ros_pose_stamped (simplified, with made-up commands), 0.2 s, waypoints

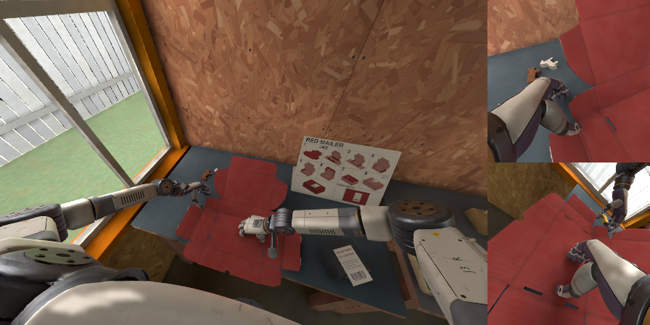R 386 61 17, 1 0 -100, 4 100 0, 64, tips 15 7 125, 21 86 125, 4 86 125, -12 87 121, -28 89 109. L 481 328 47, -10 -49 -86, -99 5 9, 64, tips 15 -7 125, 21 -86 125, 4 -87 125, -12 -87 122, -28 -89 109. Camera 125 22 749, 67 20 -72, 28 -96 0
right_pose: {position: {x: 0.3856, y: 0.0607, z: 0.0173}, orientation: {x: 0.018, y: 1.000, z: 0.001, w: 0.003}}
right_gripper: {position: 0.0643}
right_thumb: {thumb_x: 0.0151, thumb_y: 0.0068, thumb_z: 0.1249}
right_index: {index_x: 0.0211, index_y: 0.0864, index_z: 0.1255}
right_middle: {middle_x: 0.0041, middle_y: 0.0859, middle_z: 0.1251}
right_ring: {ring_x: -0.0124, ring_y: 0.0872, ring_z: 0.1215}
right_little: {little_x: -0.0276, little_y: 0.0888, little_z: 0.1090}
left_pose: {position: {x: 0.4806, y: 0.3285, z: 0.0467}, orientation: {x: 0.675, y: -0.690, z: 0.146, w: 0.217}}
left_gripper: {position: 0.0641}
left_thumb: {thumb_x: 0.0151, thumb_y: -0.0073, thumb_z: 0.1246}
left_index: {index_x: 0.0209, index_y: -0.0862, index_z: 0.1253}
left_middle: {middle_x: 0.0041, middle_y: -0.0866, middle_z: 0.1253}
left_ring: {ring_x: -0.0124, ring_y: -0.0872, ring_z: 0.1219}
left_little: {little_x: -0.0276, little_y: -0.0893, little_z: 0.1091}

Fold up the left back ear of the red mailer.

right_pose: {position: {x: 0.3849, y: 0.0584, z: 0.0071}, orientation: {x: 0.018, y: 1.000, z: -0.001, w: 0.002}}
right_gripper: {position: 0.0485}
right_thumb: {thumb_x: 0.0161, thumb_y: 0.0218, thumb_z: 0.1239}
right_index: {index_x: 0.0211, index_y: 0.0794, index_z: 0.1255}
right_middle: {middle_x: 0.0041, middle_y: 0.0819, middle_z: 0.1251}
right_ring: {ring_x: -0.0125, ring_y: 0.0880, ring_z: 0.1215}
right_little: {little_x: -0.0280, little_y: 0.0894, little_z: 0.1090}
left_pose: {position: {x: 0.4554, y: 0.3189, z: 0.0357}, orientation: {x: 0.673, y: -0.691, z: 0.145, w: 0.219}}
left_thumb: {thumb_x: 0.0153, thumb_y: -0.0069, thumb_z: 0.1246}
left_index: {index_x: 0.0209, index_y: -0.0854, index_z: 0.1255}
left_middle: {middle_x: 0.0041, middle_y: -0.0862, middle_z: 0.1255}
left_ring: {ring_x: -0.0124, ring_y: -0.0870, ring_z: 0.1219}
left_little: {little_x: -0.0276, little_y: -0.0891, little_z: 0.1090}
